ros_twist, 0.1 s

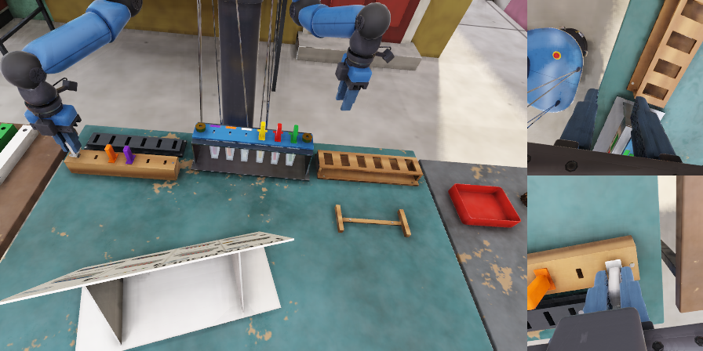R 541 -399 94, 1 0 -100, 0 -100 0, 15. L 376 340 189, 0 0 -100, 99 16 0, 38. Base. Camera 1072 85 692, -62 5 -78, -3 100 8

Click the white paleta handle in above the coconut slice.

right_twist: {linear: {x: 0.004, y: 0.009, z: 0.209}, angular: {x: 0.00, y: 0.00, z: 0.00}}
right_gripper: {position: 0.006}
left_twist: {linear: {x: 0.000, y: 0.000, z: 0.000}, angular: {x: 0.00, y: 0.00, z: 0.00}}
left_gripper: {position: 0.038}
cmd_vel: {linear: {x: 0.000, y: 0.000}, angular: {z: 0.00}}
